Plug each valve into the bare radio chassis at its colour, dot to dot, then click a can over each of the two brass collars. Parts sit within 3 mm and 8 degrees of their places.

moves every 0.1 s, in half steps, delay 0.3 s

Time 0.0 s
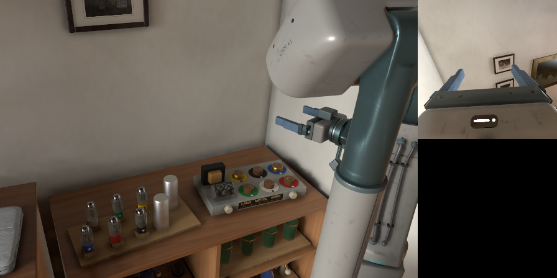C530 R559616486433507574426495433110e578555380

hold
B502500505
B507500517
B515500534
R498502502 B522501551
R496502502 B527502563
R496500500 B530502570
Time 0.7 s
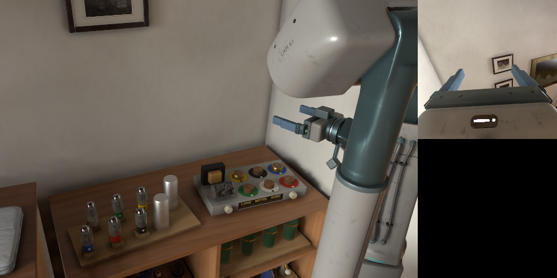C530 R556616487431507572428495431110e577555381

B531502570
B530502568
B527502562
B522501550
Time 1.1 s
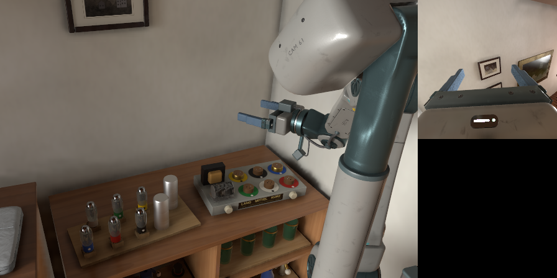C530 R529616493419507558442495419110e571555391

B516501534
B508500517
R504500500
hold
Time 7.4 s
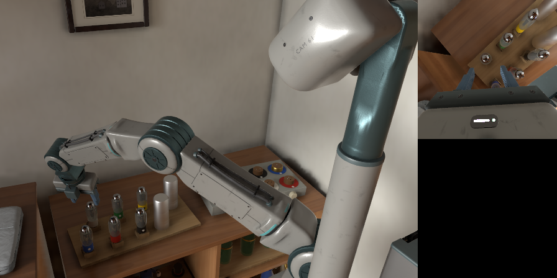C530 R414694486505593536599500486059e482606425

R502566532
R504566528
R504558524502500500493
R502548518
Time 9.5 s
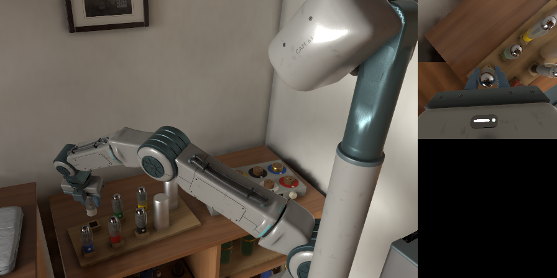C530 R415701496504593536599500488035e481615431

R564412525496474500500
R578424529496474500500
R588442531496474500500
R598458535496474498500
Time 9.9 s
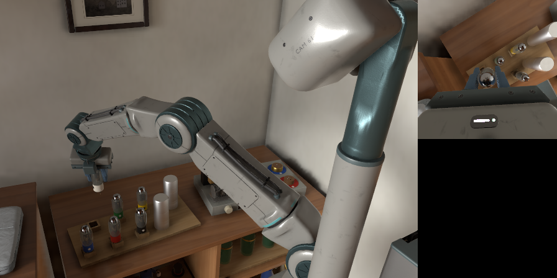C530 R421682499499593536600500503035e491598431

R601474537496474498500
R603486539496474498500
R605494540498474500500
R607502540498474500500
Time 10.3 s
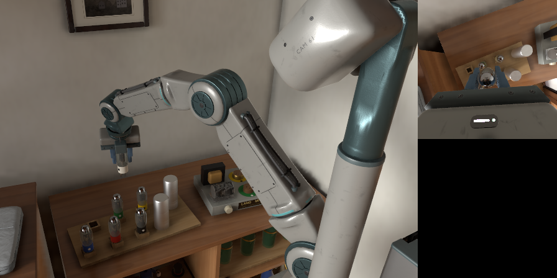C530 R442668506492594532597500524035e507582434

R607510540498472500500
R605514540498472500500
R605516538500474500500
R603516537500474500500
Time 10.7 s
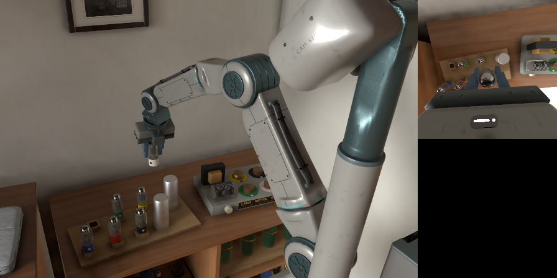C530 R465668515487595528591500542035e523574438

R603518537500474500500
R605520540500472500500
R605520540500472500500e580508533
R605518540502474502500
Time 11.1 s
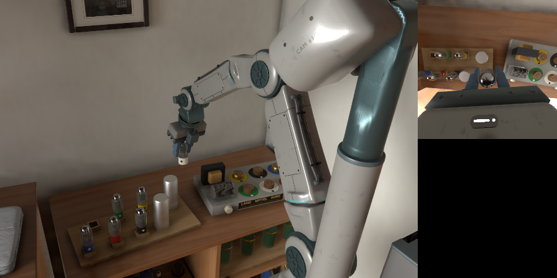C530 R487671523481595525581500559035e538572444

R605518540502474502500
R605518538502472502500
R603520539502472502500
R605522538502474502500
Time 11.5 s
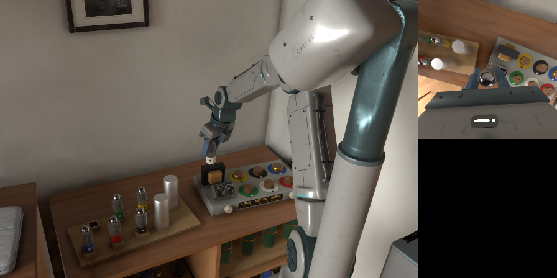C530 R509675531476595522568500574035e554573451

R603524537502474502500
R603528537502474504500
R601532537502474504500
R600538535502474502500
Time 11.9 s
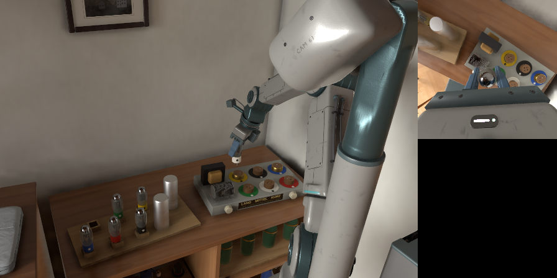C530 R531680539471594517552500586035e570579457

R590546531502478502500
R574552527500484502500
R546548517500492500500
R520534506
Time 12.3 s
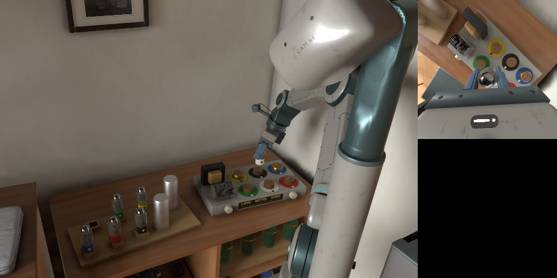C530 R552687547466593512534500594035e586589463

R504518500
hold
hold
R498498500
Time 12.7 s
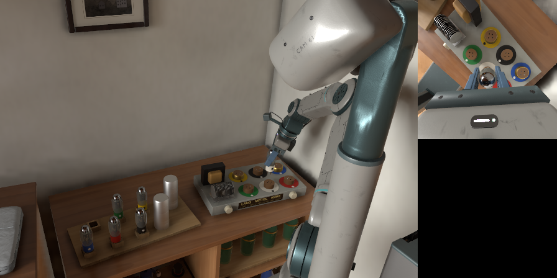C530 R561696550465593511529500596035e593598468

hold
R500498500500498500500
R500500500
R500500500
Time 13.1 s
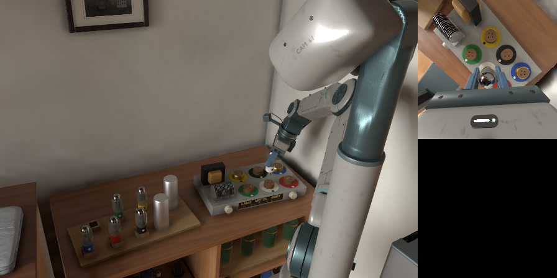C530 R561696550465593511529500596035e593598468

hold
hold
R502524494500502500500
R504548490500504498500
R504546490
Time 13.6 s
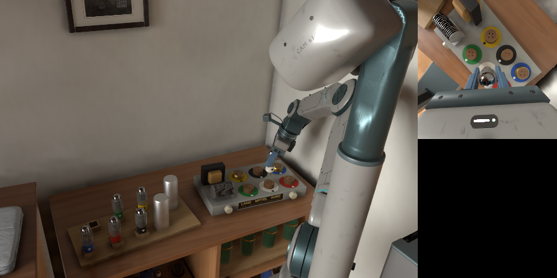C530 R561696550465593510529500596035e593599468

R502526496
R502514500
R500514500
R498516500
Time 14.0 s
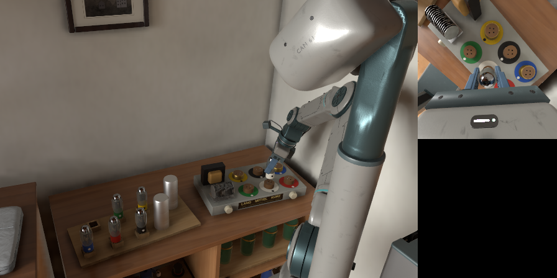C530 R561703548466593511530500595035e593601469

R500518498
R500524500
R500528500
R500530500
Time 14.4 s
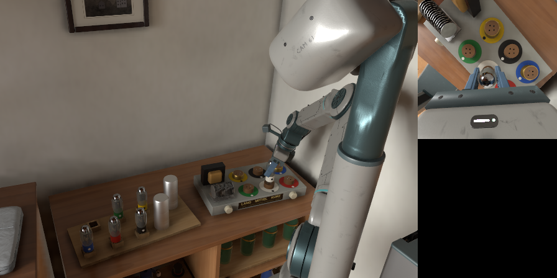C530 R562706548466593511530500595035e594602470

R500532500
R500514500500500500500
R498504500
R498500500
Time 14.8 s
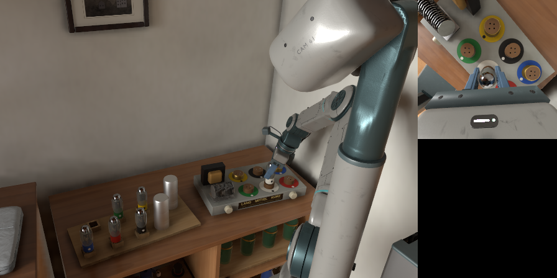C530 R562709548466593511530499595035e594604471

R498498500
hold
hold
hold
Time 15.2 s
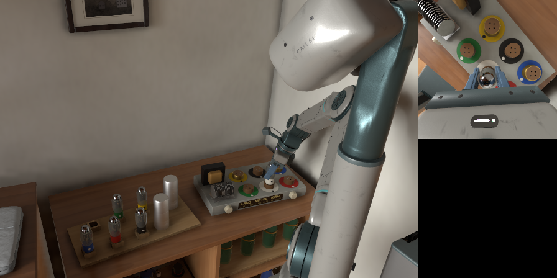C530 R562709548466593511530499595035e594604471

R500498500500500500519
hold
hold
hold
R502492498
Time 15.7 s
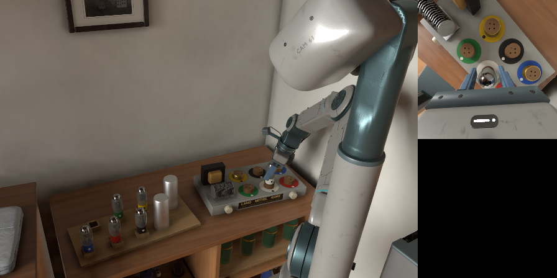C530 R561709548466593511530499595054e594604471

R504480498
R506456496
R510428494
R508404488500502500500
R500392482500504500500
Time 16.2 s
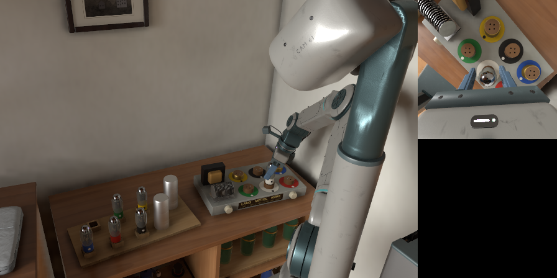C530 R562707548466593511530499595054e594602470

R480396472498508498500
R459406461498510498500
R439422451498512498500
R423442443498512498500
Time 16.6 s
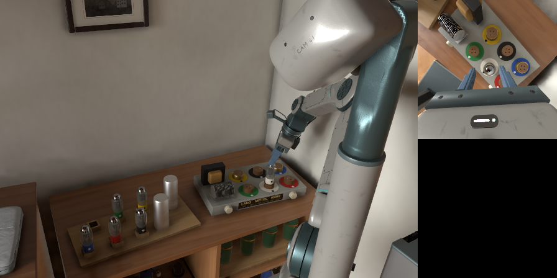C530 R563688546466593512532499595054e593591462

R413462441498512498500
R407478441498514498500
R403492441498514498503
R401502441498514498500
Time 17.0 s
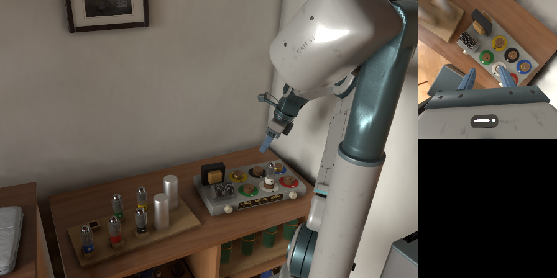C530 R552672536469594514540500592054e584577451

R401510441498514498500
R403514443498512498500
R401518443500512498500
R401522443500514498500
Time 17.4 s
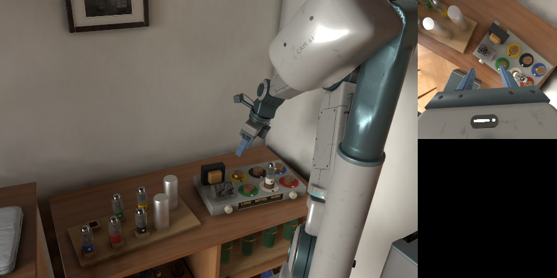C530 R531669523472595516549500587057e572569443

R401522443500514500500
R403522445500514500500
R403522445500514500503
R401520443500514502500
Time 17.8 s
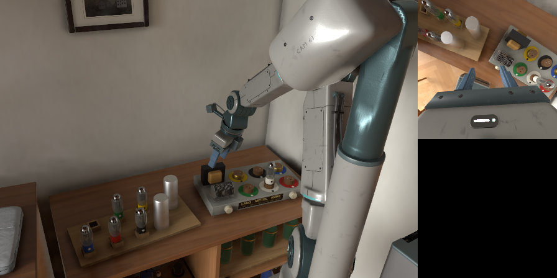C530 R510673511475595518557499582057e560565439

R401520443500512502500
R403522445500512502500
R401522445502514502500
R401522445502514502500
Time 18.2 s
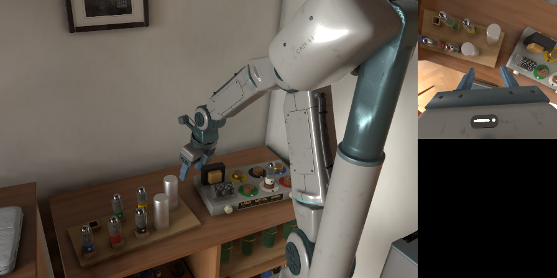C530 R489677499477595521565499576060e547565436

R399522443502514502500
R401524445502514502500e422522475
R401524445504514502500e422524471
R401524445504514502500e422528465
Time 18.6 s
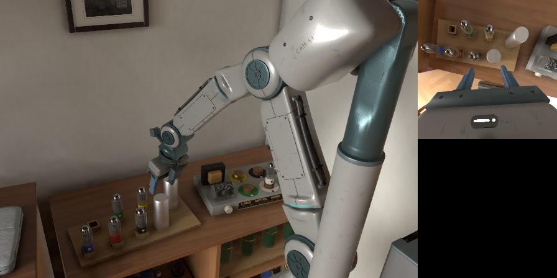C530 R469682487477594524572500569060e531567432

R401524447502514502500e421534459
R401526447502514502500e423538459
R405528451502512502500
R409532453502510502500
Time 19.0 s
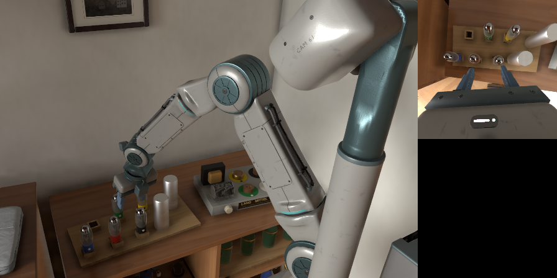C530 R450686477479594528578499562060e515573425

R426532465502506502500
R452526479
R476516492
hold
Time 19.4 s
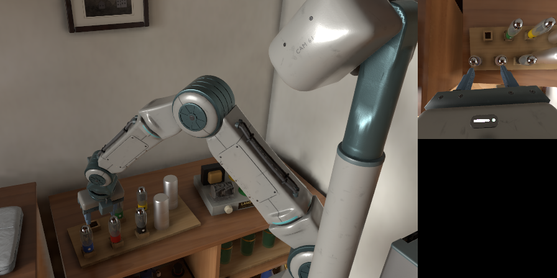C530 R429692466481593531584500555060e499582418

hold
hold
hold
hold
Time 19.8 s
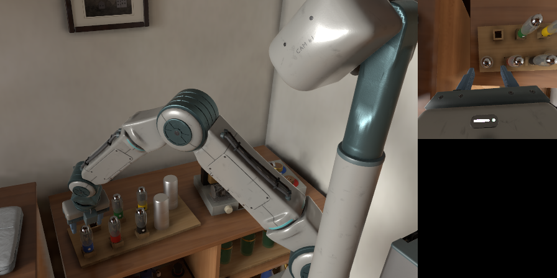C530 R420697462481593532585500553060e493587416

R494524508
R490548518
R486568524
R486570526500500500492
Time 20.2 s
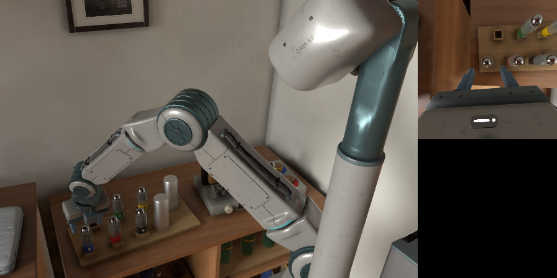C530 R420697462480593532585500553060e493587416

R488562522
R490546516
R496524508
hold
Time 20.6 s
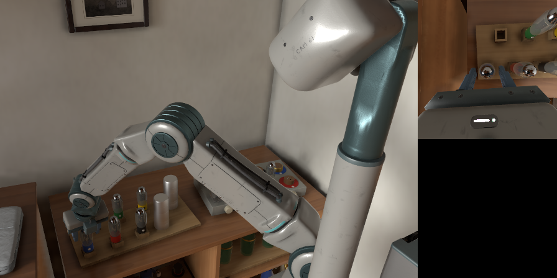C530 R417711467481593531585500553052e487596419

hold
R500498500500500500460
R500500500500500500460
R500500500500500500460
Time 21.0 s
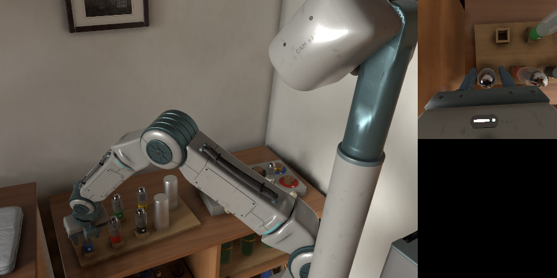C530 R416716469481593532585500553052e484601421

R500500500500500500490
R500498500500500500490
R500488500500500500490
R500472500
R502444500
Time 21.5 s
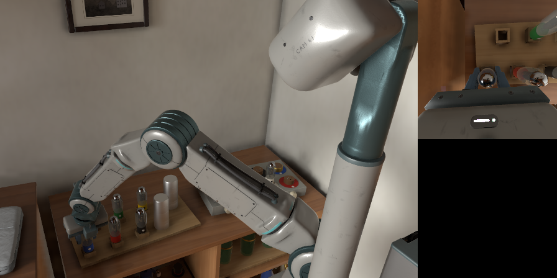C530 R416715469481593532585500553035e484601421

R506420502
R512400508500502500500
R522396516
R538398527500502500500
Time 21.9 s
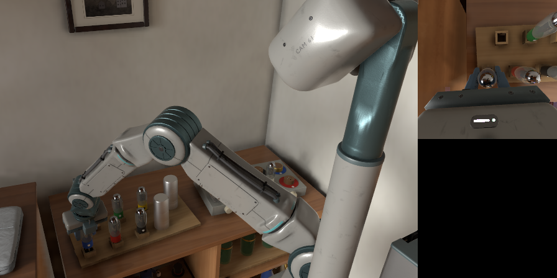C530 R416710469481593532585500553035e487597421

R552408535500502500500
R563422545500504500500
R573436551
R581450559500502500500
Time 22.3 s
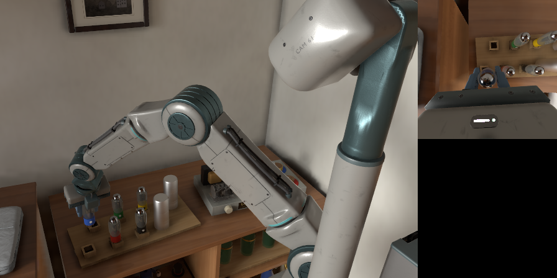C530 R419691471481593532585500552035e497585421

R587462561500502500500
R591474563500504500500
R593484563
R593492565500502500500
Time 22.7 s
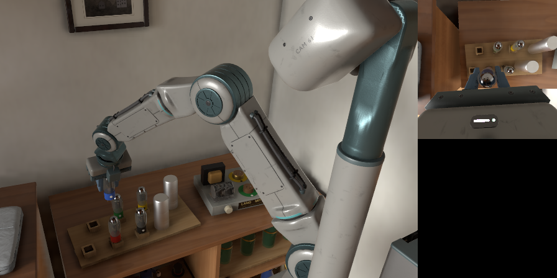C530 R436674482481593532586500551035e511575423

R593498565500504500500
R593502565
R593504563500502498500
R593508563500502498500
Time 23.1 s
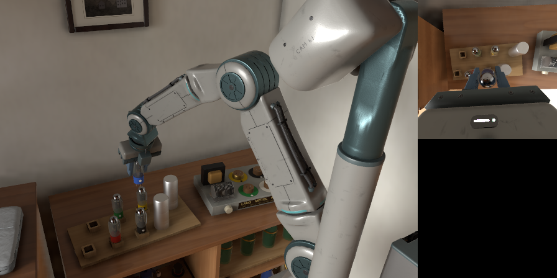C530 R455670496481593533587500549035e522570428

R593508565500504500500
R593508565
R593508563500502500500
R593508563500504500500
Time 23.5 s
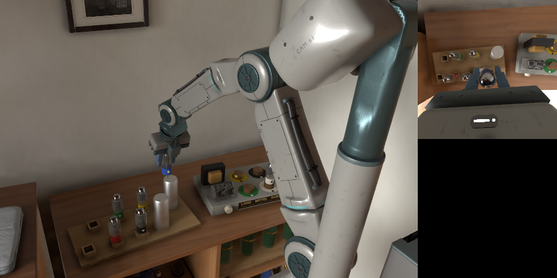C530 R475671509483593533588500547035e531568433

R593508565
R593508565500502500500
R593508565500502500500
R593508563500504500500
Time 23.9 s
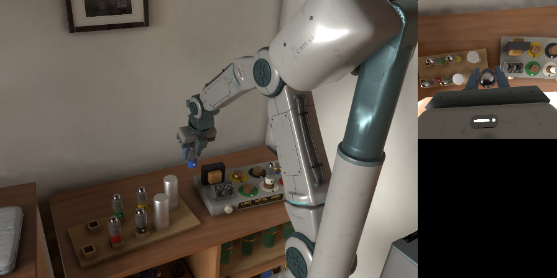C530 R494673523483593533589500545035e540569440

R593508563
R593508565500502500500
R593508565500504500500
R593510565
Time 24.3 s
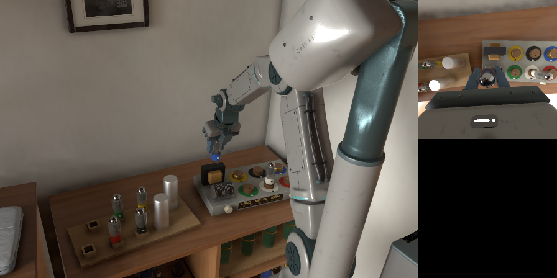C530 R514675537484593534590500543035e549572448

R593512563502502500500e553536541
R593516563502504500500e553540541
R593518563
R591520563500502500500
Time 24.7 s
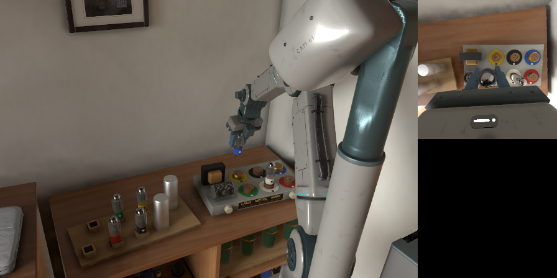C530 R534677551485593534591500542035e559578457

R589524563500502500500
R589532561500504500500
R585540559
R571554549502502500500
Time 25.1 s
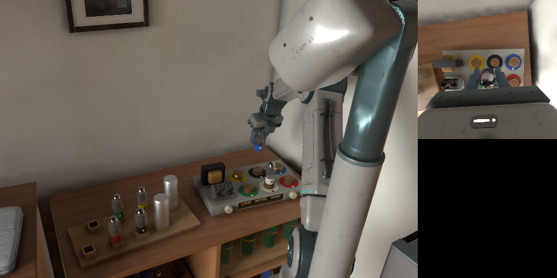C530 R553681564485593534592500540035e570588466

R553562537
R532552520
R512534510
R502516502
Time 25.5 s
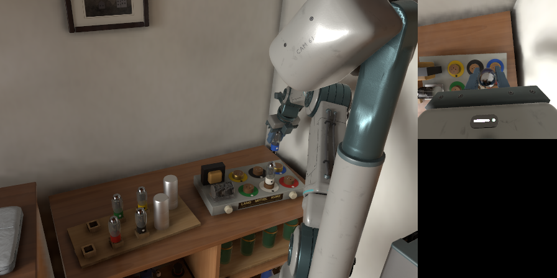C530 R571689576485593534592500538035e578602475

hold
hold
hold
hold
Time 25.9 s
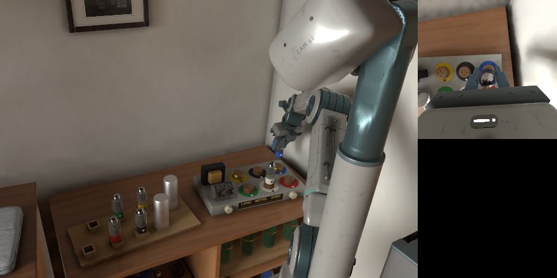C530 R575698579486593535592500538035e580609478

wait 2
R500518500498500498500
R500534500
R498536500
R500522500500498500500
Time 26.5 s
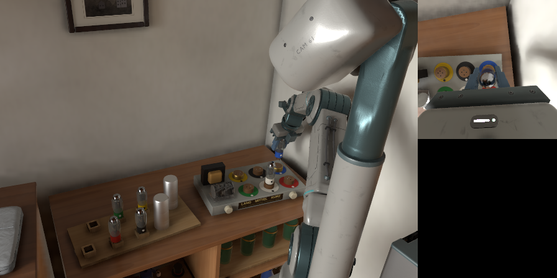C530 R575698579486593535592500538035e580609478

R500514500
R500514500
R500516500
R500518500
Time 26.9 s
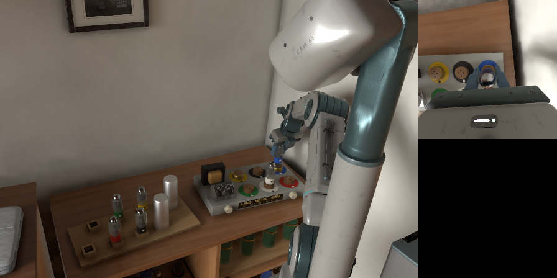C530 R575704579486593534592499539035e580612480

R500522500
R500530498
R500528498
R500532500
